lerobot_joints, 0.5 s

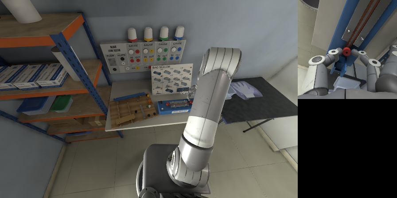R joints 14 39 -12 100 -2 49 -76, 578 -221 941, 0 0 -100, 85 53 0, 24, tips 0 -26 176, 30 121 159, 0 22 177, -30 122 160. Torso joints 820. Base. Camera 15 158 1682, 61 1 -79, 2 -100 0
{"j1.pos": 13.6, "j2.pos": 39.0, "j3.pos": -12.2, "j4.pos": 100.0, "j5.pos": -1.6, "j6.pos": 49.0, "j7.pos": -76.3, "grip.pos": 16, "thumb_x.pos": 0.0, "thumb_y.pos": -26.1, "thumb_z.pos": 175.6, "index_x.pos": 30.3, "index_y.pos": 121.5, "index_z.pos": 159.5, "middle_x.pos": 0.0, "middle_y.pos": 21.6, "middle_z.pos": 177.4, "ring_x.pos": -30.3, "ring_y.pos": 121.6, "ring_z.pos": 159.5, "t1.pos": 820.3, "forward.pos": 0.0, "left.pos": 0.0, "turn_left.pos": 0.0}

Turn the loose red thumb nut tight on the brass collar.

{"j1.pos": 9.9, "j2.pos": 39.5, "j3.pos": -17.1, "j4.pos": 100.0, "j5.pos": 2.6, "j6.pos": 49.7, "j7.pos": -60.1, "grip.pos": 2, "thumb_x.pos": 0.0, "thumb_y.pos": -13.2, "thumb_z.pos": 171.2, "index_x.pos": 30.3, "index_y.pos": 116.8, "index_z.pos": 163.5, "middle_x.pos": 0.0, "middle_y.pos": 2.1, "middle_z.pos": 170.1, "ring_x.pos": -30.3, "ring_y.pos": 116.1, "ring_z.pos": 163.7, "t1.pos": 820.6, "forward.pos": 0.0, "left.pos": 0.0, "turn_left.pos": 0.0}
